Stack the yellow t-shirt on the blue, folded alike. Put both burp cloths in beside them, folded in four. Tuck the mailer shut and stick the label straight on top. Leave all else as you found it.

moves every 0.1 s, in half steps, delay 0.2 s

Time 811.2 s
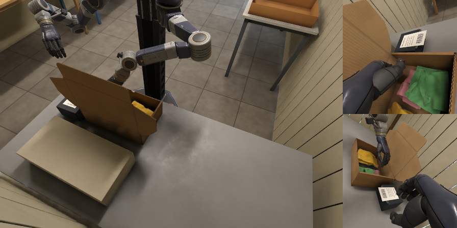C554 R366657453515595473545469417040t515520624i521574626m504574625r487575622l472577609e354668543 L434684404500600500593500536000t546423588i516425629m504442609r487437612l473425603e535615415

Lt487515495l505508473
Lt495504497m500501498r500499494l503500491
L500500503500502500500t497503499i500502500m500501498l502500497
L502506510500514500500m500500495r500500499e500498500
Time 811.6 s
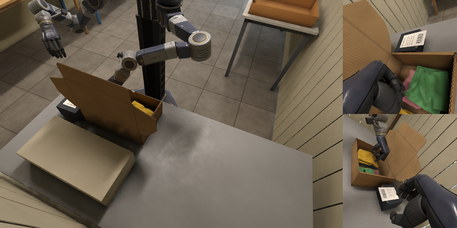C554 R366657453515595473545469417040t515520624i521574626m504574625r487575622l472577609e354668543 L434684404500600500593500536000t523453580i517451625m506457579r490460567l477461561e535615415

L504512517500526500500
L505514518500530500500
L505514518500532500500
L505514518500532500500
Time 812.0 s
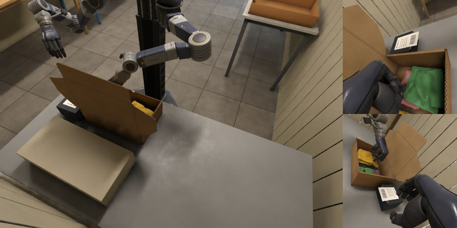C554 R366657453515595473545469417040t515520624i521574626m504574625r487575622l472577609e354668543 L434686406500600500598500521000t521456580i517453624m506457575r490460566l478461560e536616416

L504514517500530500500e504524501
L504516520500532500500e497526500
L504516520500532500500e497526500
L504514520499532501500
